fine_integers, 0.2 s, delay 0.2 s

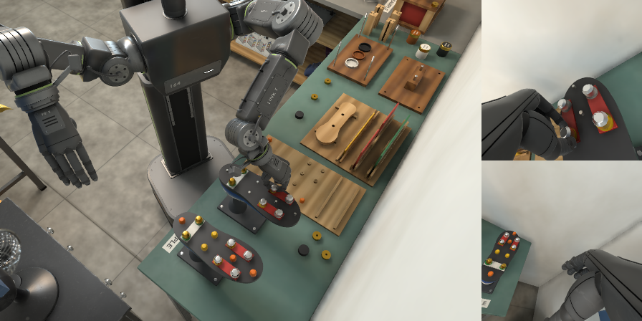R 434 -368 476, 0 0 -100, 100 0 0, 81, tips 13 -10 103, 18 89 104, 3 90 105, -11 90 102, -24 88 86. L 555 13 198, 0 1 -100, -78 -63 0, 6, tips 14 -25 104, 13 -51 105, 6 -36 61, -8 -34 54, -18 -32 49. Base. Camera 891 -315 1015, -47 30 -83, 52 85 2
43374,-36830,47602,-22189,-22196,1,8060,1253,-1035,10329,1775,8898,10427,330,8962,10528,-1055,8990,10218,-2366,8784,8576,55537,1280,19835,-28334,13509,100,563,1372,-2521,10426,1310,-5061,10522,551,-3626,6074,-824,-3363,5419,-1787,-3250,4863,0,0,0

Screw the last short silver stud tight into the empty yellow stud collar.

43369,-36786,47613,-22191,-22191,1,8060,1252,-1034,10329,1776,8898,10428,329,8961,10529,-1056,8989,10218,-2367,8784,8577,55383,1157,19832,-17899,25808,102,0,1372,-4021,10025,1575,-3717,9990,552,-3627,5620,-821,-3361,5076,-1729,-3276,4553,5,-6,-1
